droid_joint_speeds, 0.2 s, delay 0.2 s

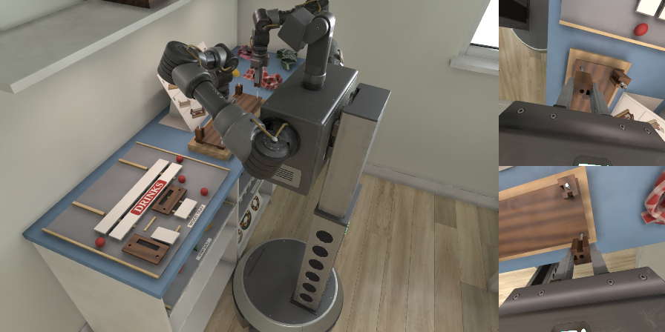R joints 127 61 -133 103 -76 14 -59, 465 -494 166, 0 0 -100, 10 -99 0, 29. L joints 111 -12 -104 95 -70 18 114, 423 -79 165, 1 0 -100, 99 10 1, 29. Torso joints 726. Base. Camera -195 870 948, 34 -66 -67, -88 -48 3

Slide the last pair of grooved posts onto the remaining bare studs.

[-0.02, 0.01, 0.00, -0.01, 0.02, -0.02, -0.01, 1.00, -0.01, 0.00, -0.01, 0.01, 0.00, -0.02, 0.01, 1.00, 0.000, 0.000, 0.000, 0.00]
